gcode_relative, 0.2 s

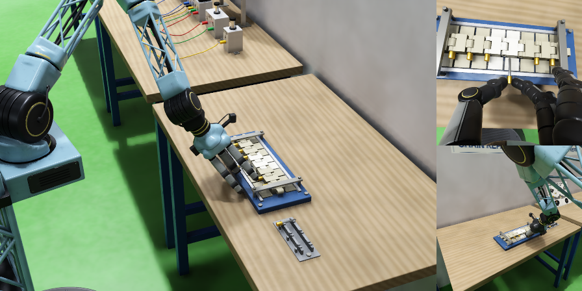R 618 -173 55, 52 -13 -85, -18 -98 4, 6, tips 0 -15 175, 30 95 177, 0 14 177, -30 95 177. Base. Camera -204 -1475 1138, 43 72 -55, 85 -52 -2

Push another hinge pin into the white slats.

G91 G1 X0.2 Y0.0 Z-0.4 A-0.1 B0.6 C0.0 S0.0
